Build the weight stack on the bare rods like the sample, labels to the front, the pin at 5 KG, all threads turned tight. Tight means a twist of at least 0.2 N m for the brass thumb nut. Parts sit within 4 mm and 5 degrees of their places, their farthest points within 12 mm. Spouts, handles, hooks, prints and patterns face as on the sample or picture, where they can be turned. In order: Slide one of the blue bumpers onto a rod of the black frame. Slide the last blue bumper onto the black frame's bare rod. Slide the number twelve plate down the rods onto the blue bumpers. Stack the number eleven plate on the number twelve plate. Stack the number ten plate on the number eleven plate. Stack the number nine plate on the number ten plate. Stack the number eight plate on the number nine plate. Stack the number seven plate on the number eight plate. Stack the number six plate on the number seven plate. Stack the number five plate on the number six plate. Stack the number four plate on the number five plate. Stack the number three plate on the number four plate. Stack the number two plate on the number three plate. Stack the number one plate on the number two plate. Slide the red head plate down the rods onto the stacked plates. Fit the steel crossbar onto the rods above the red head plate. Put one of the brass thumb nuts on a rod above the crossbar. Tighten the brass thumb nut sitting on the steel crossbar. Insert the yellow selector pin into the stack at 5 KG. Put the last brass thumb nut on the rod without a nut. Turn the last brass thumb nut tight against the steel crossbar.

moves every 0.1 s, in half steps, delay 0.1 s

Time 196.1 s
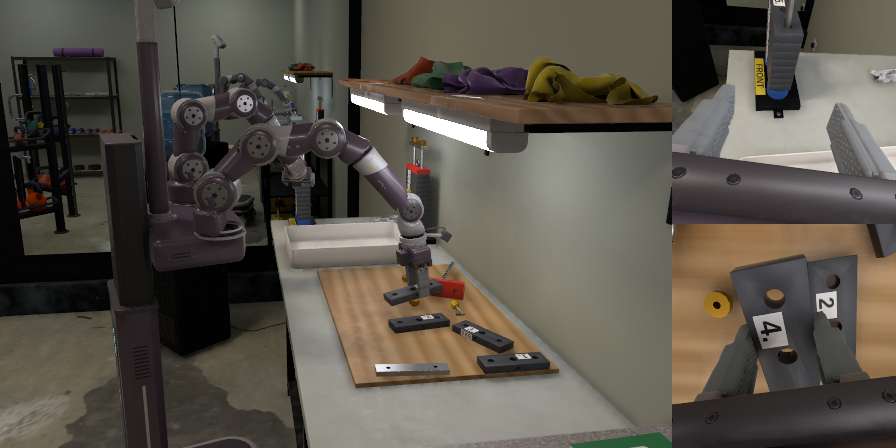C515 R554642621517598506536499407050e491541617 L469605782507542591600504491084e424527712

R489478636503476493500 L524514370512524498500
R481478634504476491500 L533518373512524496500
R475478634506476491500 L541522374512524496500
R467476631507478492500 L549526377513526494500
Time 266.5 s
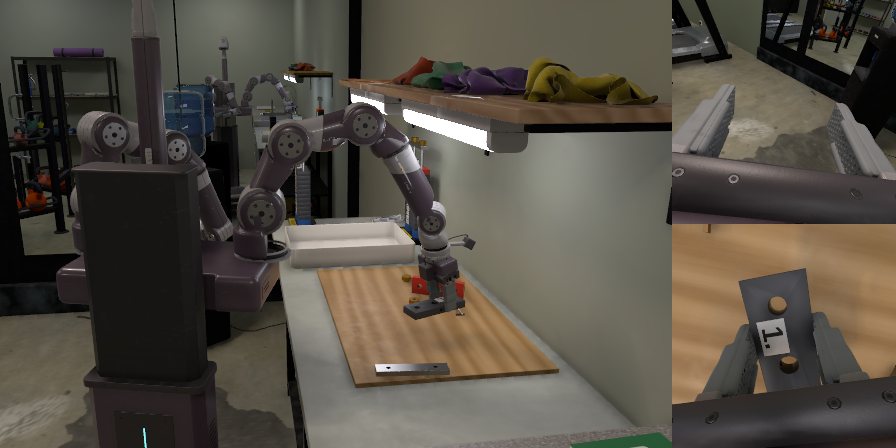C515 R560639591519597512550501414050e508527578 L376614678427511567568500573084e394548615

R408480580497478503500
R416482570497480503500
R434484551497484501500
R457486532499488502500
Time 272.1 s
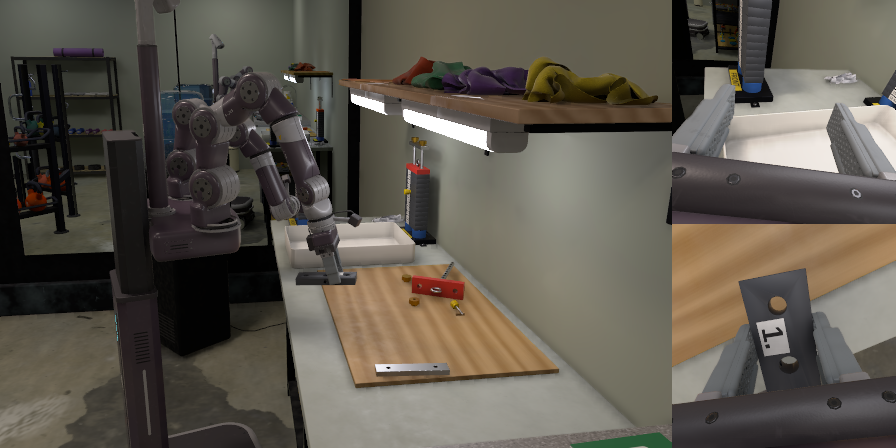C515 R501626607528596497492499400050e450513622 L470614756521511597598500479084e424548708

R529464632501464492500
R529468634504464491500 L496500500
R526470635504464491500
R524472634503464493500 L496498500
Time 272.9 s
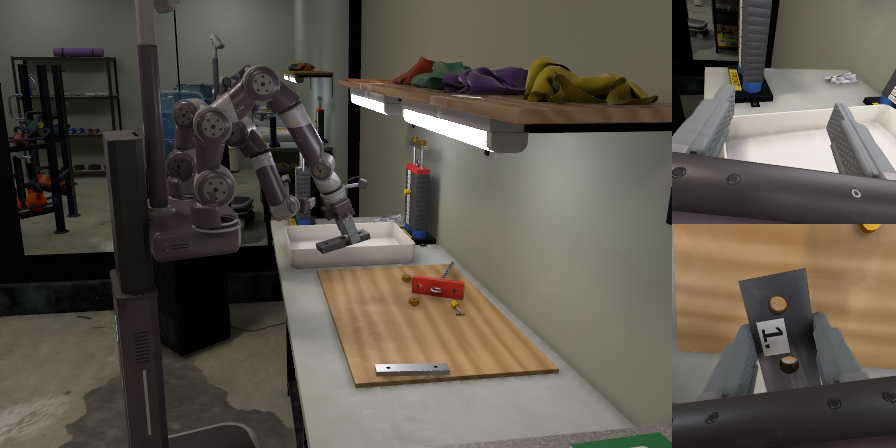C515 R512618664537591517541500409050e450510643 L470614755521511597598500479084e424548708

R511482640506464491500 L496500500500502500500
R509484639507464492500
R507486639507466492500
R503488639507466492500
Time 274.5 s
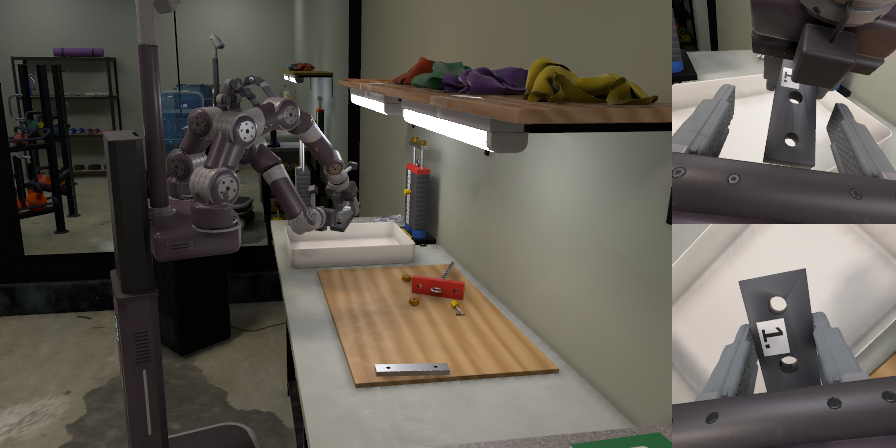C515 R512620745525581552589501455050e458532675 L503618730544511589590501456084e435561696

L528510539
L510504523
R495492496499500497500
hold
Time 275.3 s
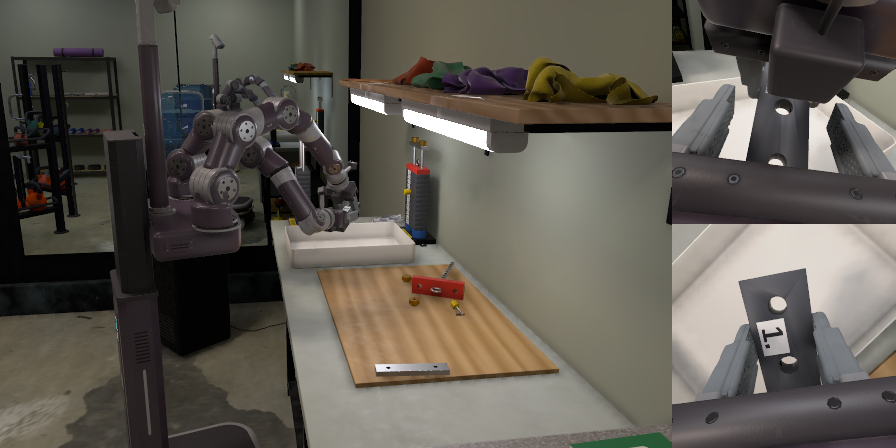C515 R512620745526581552589500455050e458532675 L507620736545511589589500455084e437563699

R498494495
L497496497
hold
hold
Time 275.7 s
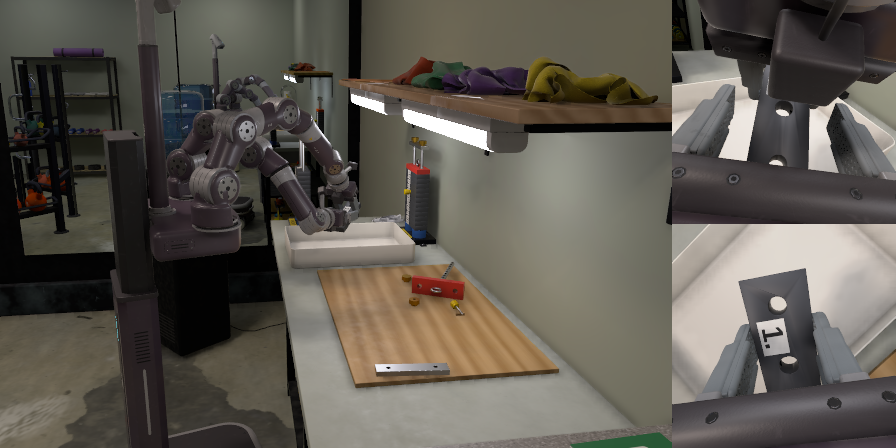C515 R512620745526581552589500455050e458532675 L507620735545511589589500455084e437563699

hold
L499506504497500501482
L502514507496502500460
L502510505496502500460
L497504501498500499460
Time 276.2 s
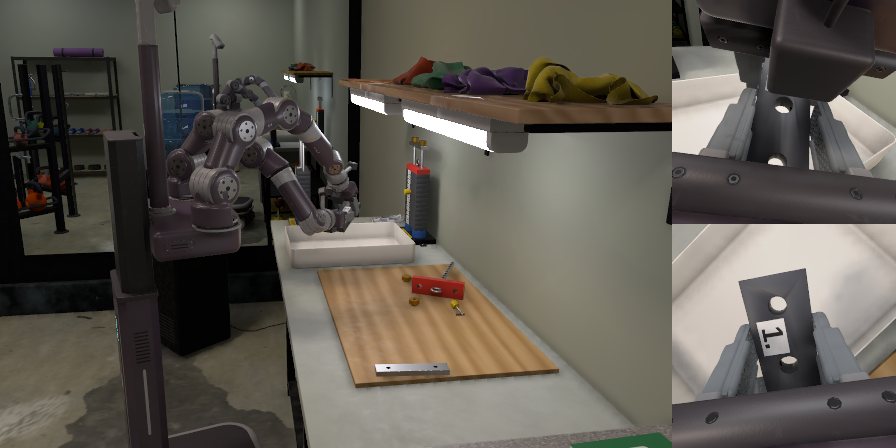C515 R512620745526581552589500455050e458532675 L508622736546513588589500454050e438564700

L497500501498500499490
L497500501498500499490
L497500501500500500490
hold
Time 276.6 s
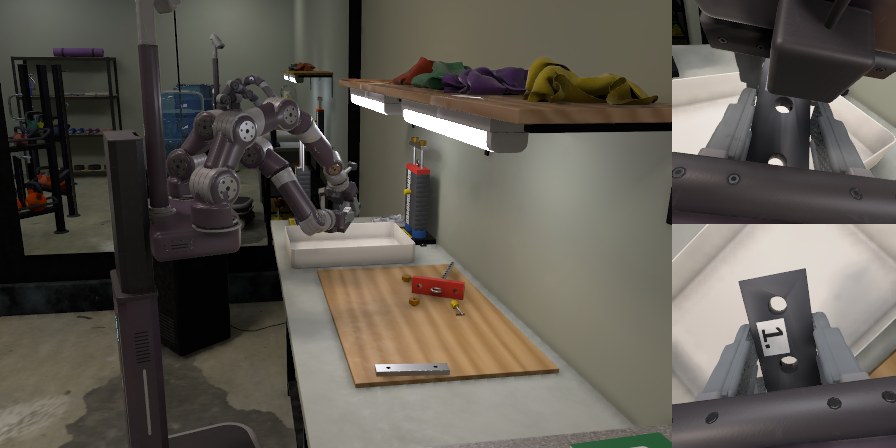C515 R512620745526581552589500455050e458532675 L508622736545513588589499454050e438564700

hold
hold
hold
R496492499500500500500
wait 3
R496492499
hold
L496500499
hold
R497496497500500500520
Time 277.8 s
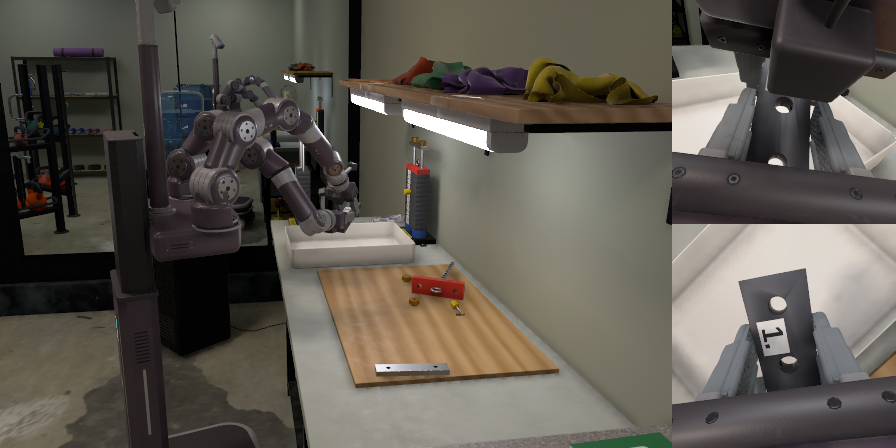C515 R512621745526581552589500455050e458533675 L508622736545512588589499454050e438564700

R497494497
R492498493
R493498495499500502500 L498490499501500498500
hold
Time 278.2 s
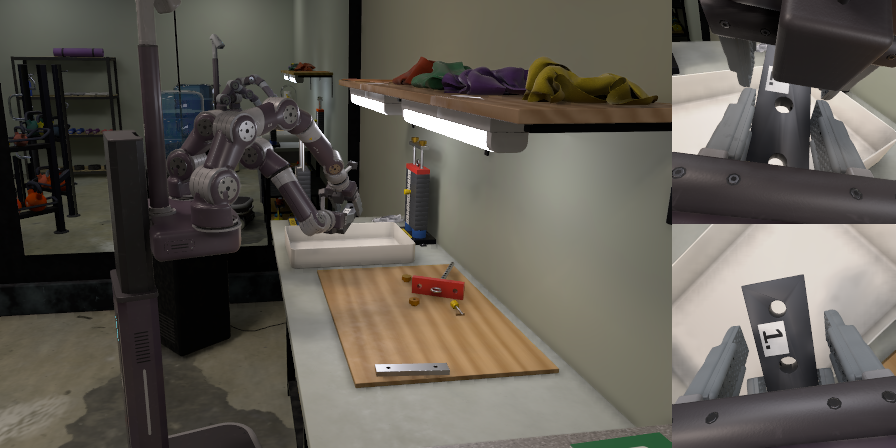C515 R512619745526581552589500455070e458532675 L508623736545514588589500454050e438564700

hold
R497494497
R496474494 L496492499
R496452488499494497468 L493490497
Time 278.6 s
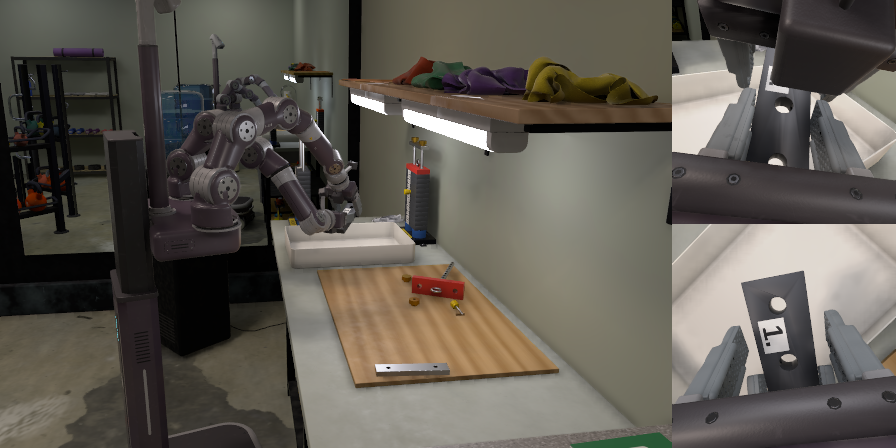C515 R512619745526581552589500455070e458530674 L508623736545515588589499454050e437564700

R504432474491478486500 L482484497502496501500
R516430459481458473500 L467478506499492502500
R533448449472436461500 L452466539497488503500
R546472443467422453500 L440456575495482507500
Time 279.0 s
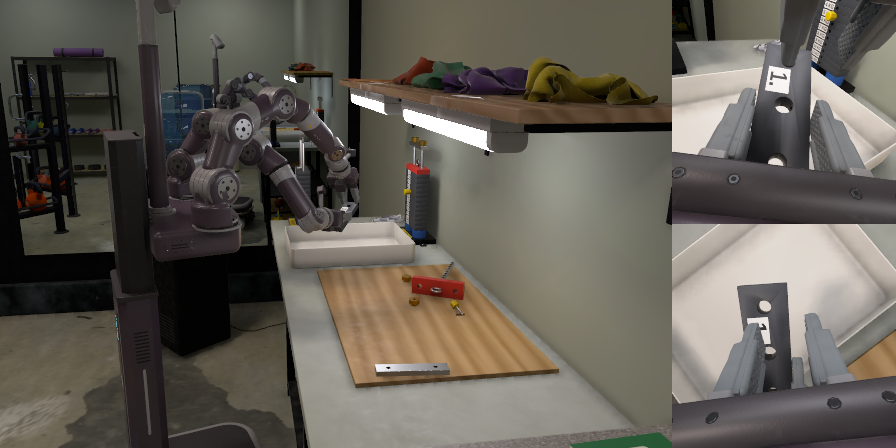C515 R515606738526582550596484476038e456523668 L504620737542517589590500457050e435558701

R551486443464416449500 L432446596493478508500
R549494442462414450500 L426442600491476507500
R550496440462414450500 L423438601491474507500
R549500436461414452500 L423438596491476507500
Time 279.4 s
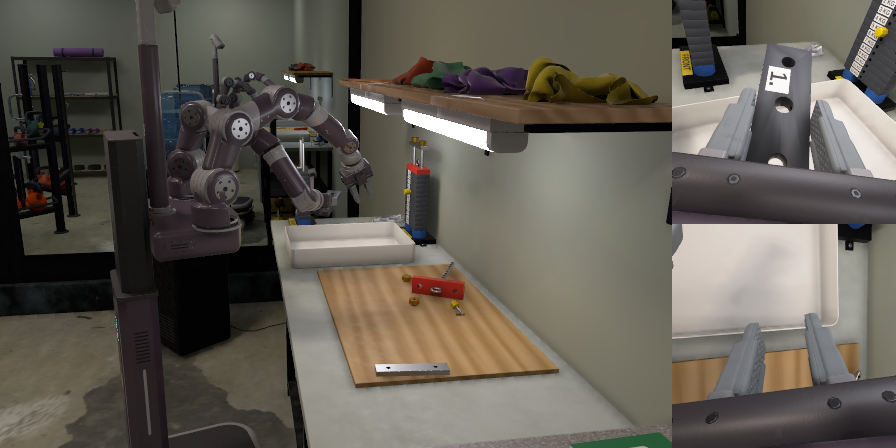C515 R525604728528584546583455533038e459524664 L491612754529525592595502469050e429546709

R550502434460414454500 L426436595491478507500
R550504434459414458500 L428432594490478504500
R550508434458414460500 L431430593490478503500
R551510432458414460500 L433428592490480503500
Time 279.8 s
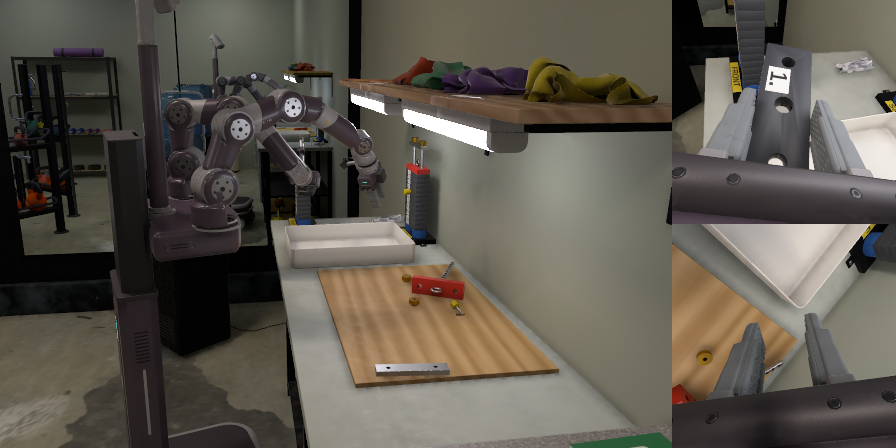C515 R538605713530587538518455588038e466527659 L474598777511537592599505486050e415529722

R550512429455412463500 L435426593491480501500
R550512427454412464500 L438422591492482499500
R550514427455412467500 L440420590494484500500
R549516427454412469500 L445418590494484498500
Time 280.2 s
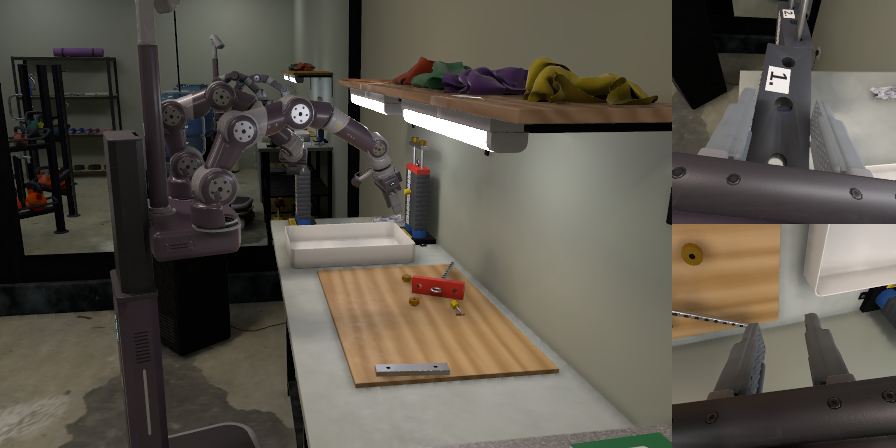C515 R550608698532590530451489586038e472532655 L461584797500545589600505498050e405520728

R549518425453412473500 L449416591495486496500
R549520425451412476500 L452414588498488495500
R550522423451410478500 L456416584500488496500
R549524420450410480500 L463422576501490496500
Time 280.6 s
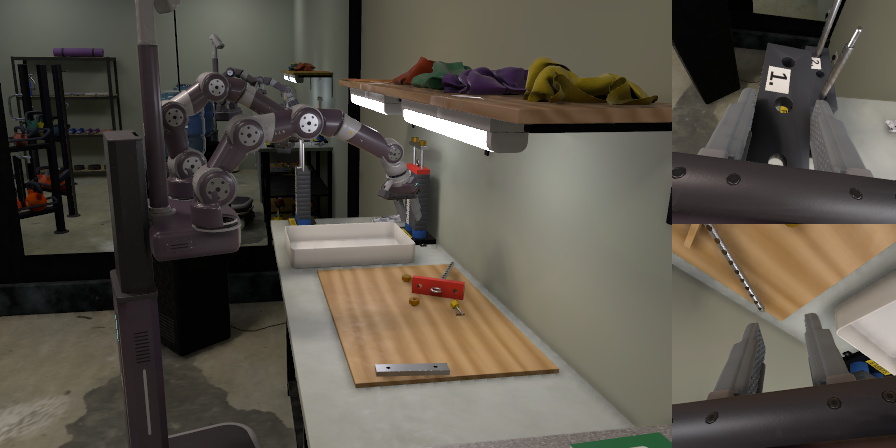C515 R559611685533592521413522544038e477537652 L452570814493550586600503506050e401515731

R547526420450410485500 L473438556501492496500
R547528420449410486500 L482456534
R546532417450410491500 L490474515
R544536416450412495500 L495486502
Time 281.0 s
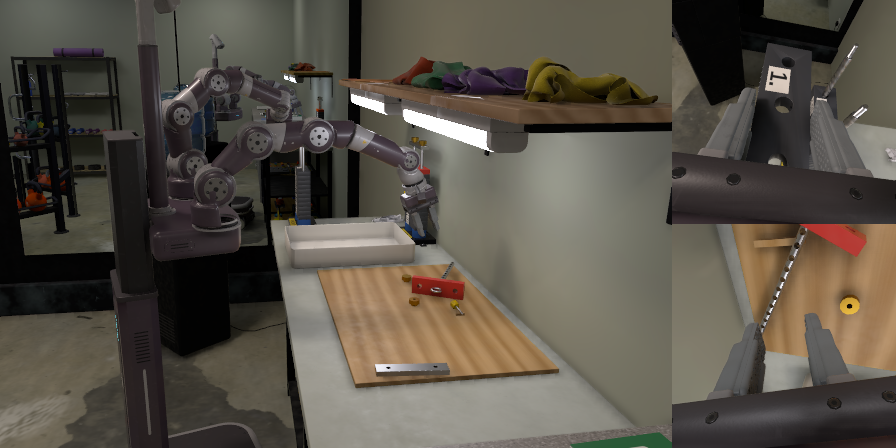C515 R570617668535593509411536471038e485545648 L446559827489551585599500512050e400512735

R543542418449412497500
R538550425453420499500 Le515458510
R526562446468444500500 Le515458510
R514570471483470500500 Le515458510
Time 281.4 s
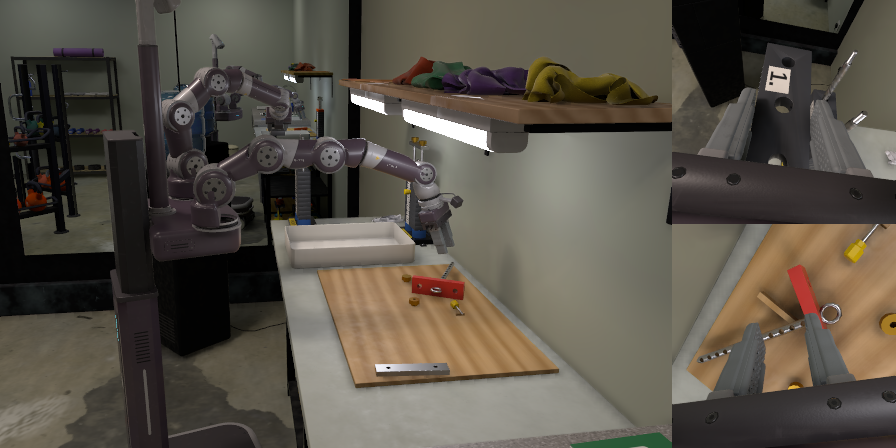C515 R581628650534594496454513412038e494562643 L446558828489551585599500512050e400512735

R504562489492488499500 Le515458510
R499546497 Le515458510
R497524501
R496508500501500498500
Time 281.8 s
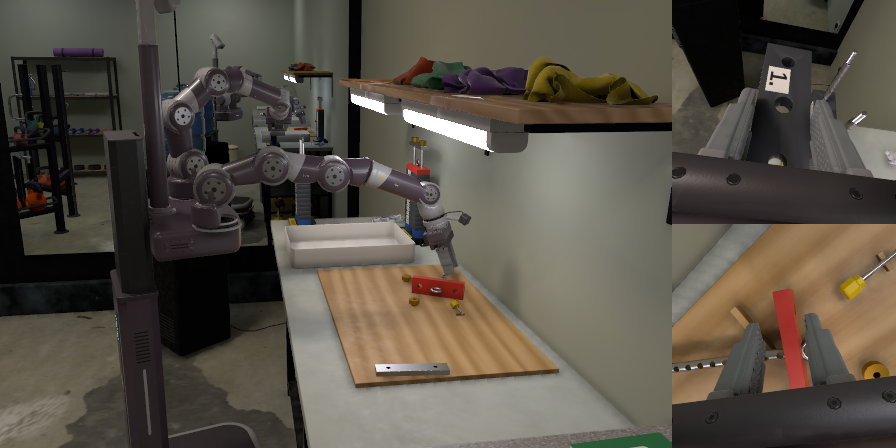C515 R582640647535594493462508408038e495570643 L446558828489551585599500512050e400512735

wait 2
Le515458510
Le515458510
R497498497 Le515458510
R495496496 Le515458510
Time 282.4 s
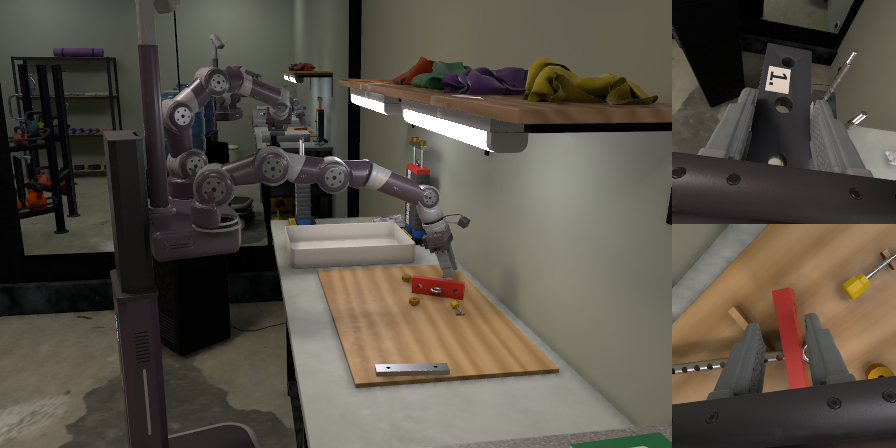C515 R582641648535593493462508408038e495570643 L446558828489551585599500512050e400512735

Le515458510
Le515458510
Le515458510
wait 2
R496500499 L501494498
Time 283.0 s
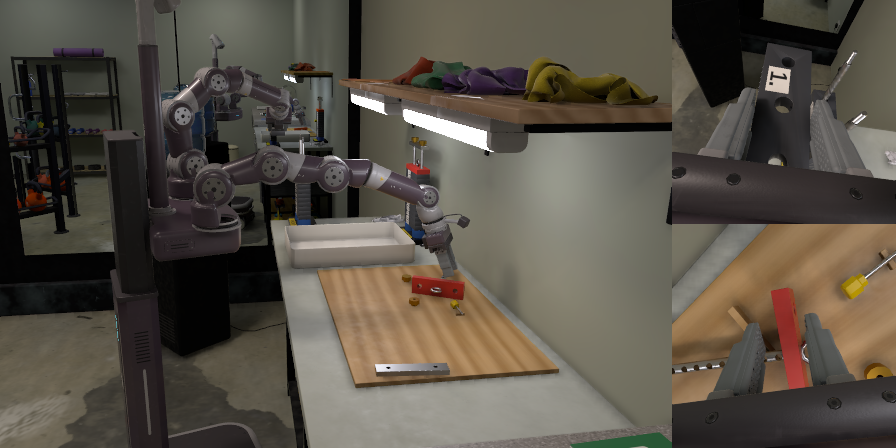C515 R582640647535593493462508408038e495569643 L446558828489551585599500512050e400512735

R494510500 L513494511
R490520503502498501500 L530494527
R490526503e504506501 L552496549502498501500e525512519
R495526502 L568498566e574538562
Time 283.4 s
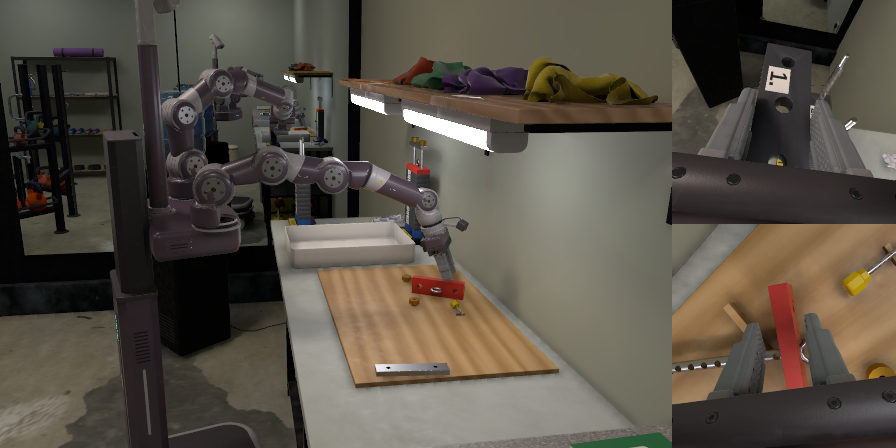C515 R581644648535594494462508408038e495570643 L452558834489551585599500512050e406515741

R496522500 L578498574
R496518499 L576502569
R497508497 L554510549503502499500
L528522526
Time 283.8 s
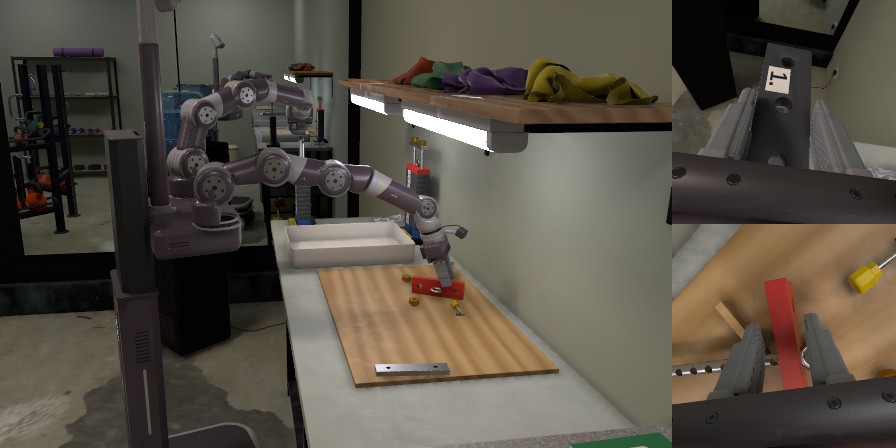C515 R581649649535594494462508408038e495572643 L467561849488552585599501513050e421525754

L508526507
L499526497
L498516495
hold
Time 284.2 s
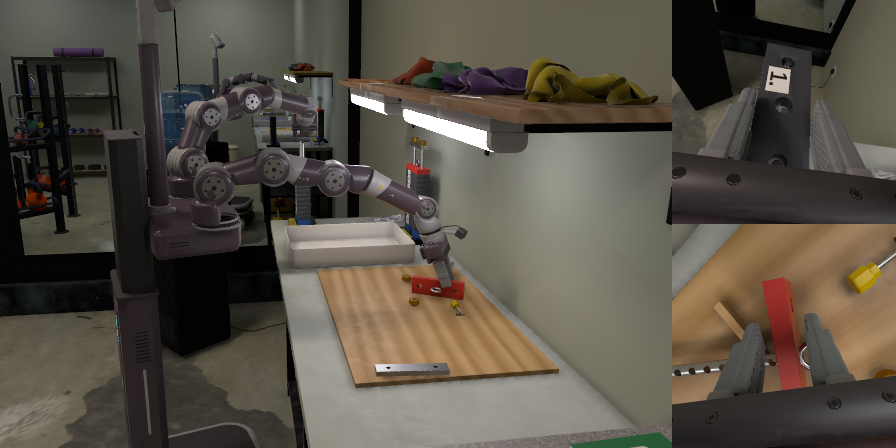C515 R581649648535594494462509408038e495572643 L468567851489552585599500513050e423528756

hold
hold
L495492496504500500500
hold
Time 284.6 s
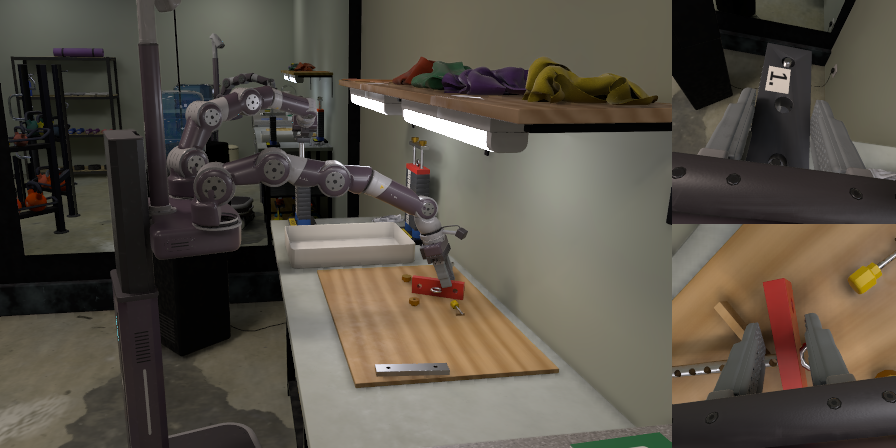C515 R581649648535594494462508408038e495572643 L468567851489551585599500513050e423528756

hold
R495498496
hold
hold
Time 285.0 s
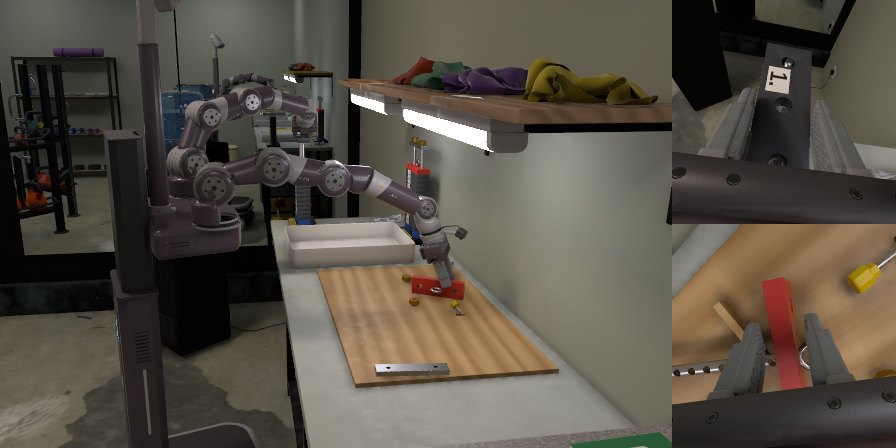C515 R581649648535594494462508408038e495572643 L468567851489551585599500513050e423528756

hold
R496496499500500500462 L498500495
L498510495
L498530495
L500548496
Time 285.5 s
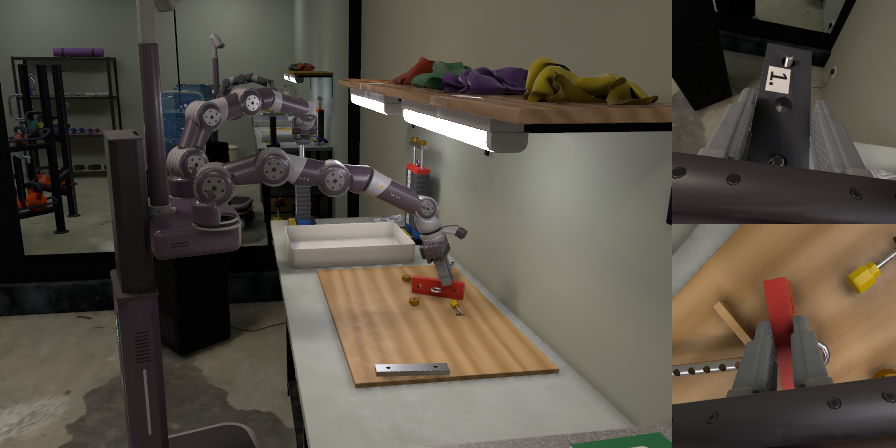C515 R581649648535594494463508408018e495572643 L468571851489551585599500513050e423530756

L500574494
L500588494
L500580496
R496496499 L501560496
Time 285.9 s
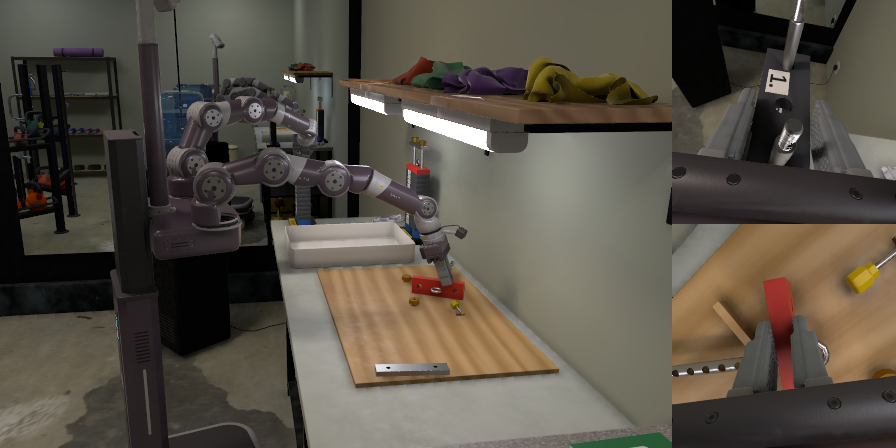C515 R581648648535594494463507408018e495572643 L469590851488551585599501513050e426538758

R496482499 L502536494
R498464499 L500528494
R500436500 L500512494
R500422500
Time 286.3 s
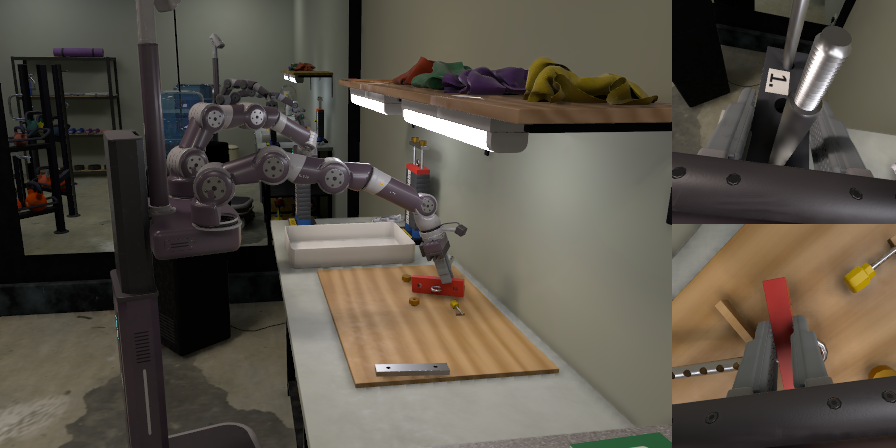C515 R581644648535594493463507408018e495568643 L469596851489550586599500513050e426541759

R497430501
R497440501
R497462501
hold
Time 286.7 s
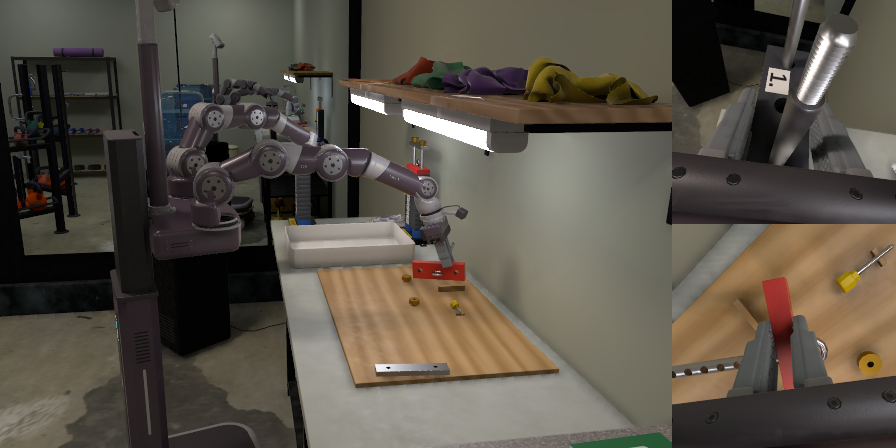C515 R580633648535593494462508408018e494561643 L469596851489550586599500513050e426541759

hold
hold
R498490499504500500500
hold
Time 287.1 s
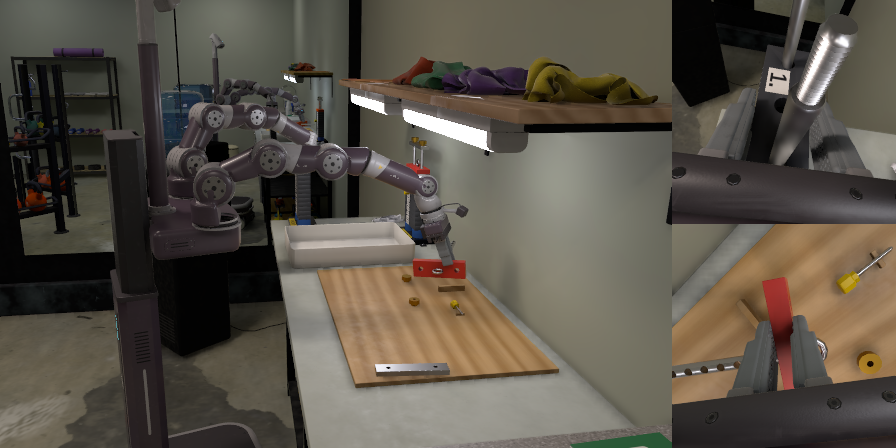C515 R581633648535593494462508408018e494561643 L469596851489550586599500513050e426541759

R496490499 L497494497502500501500
R496490500
hold
hold
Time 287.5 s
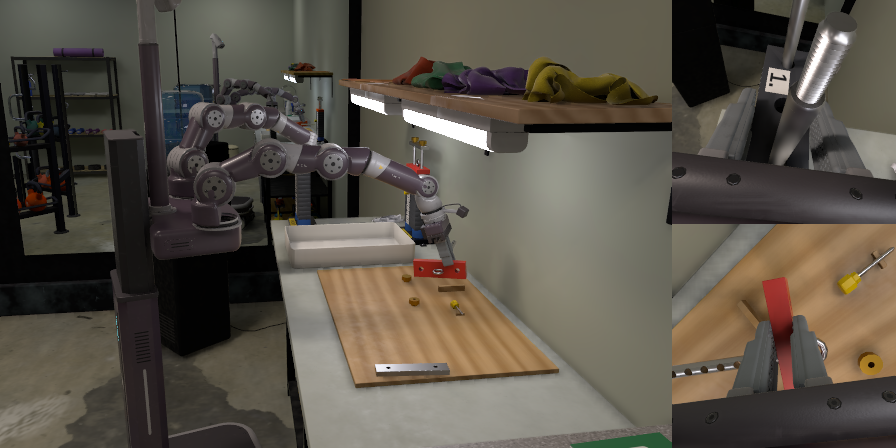C515 R581633648535593494462508408018e494561643 L469596851489549586599500513050e426541759

L495494496
hold
hold
hold
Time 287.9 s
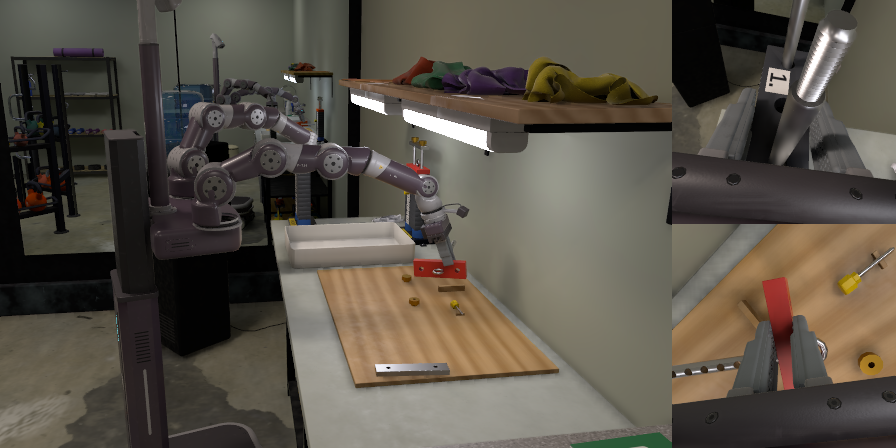C515 R581633648535593494462508408018e494560643 L469596850489549586599500513050e426541758

R494490500504500501500
hold
hold
hold
R494488500 L499496497500500500515
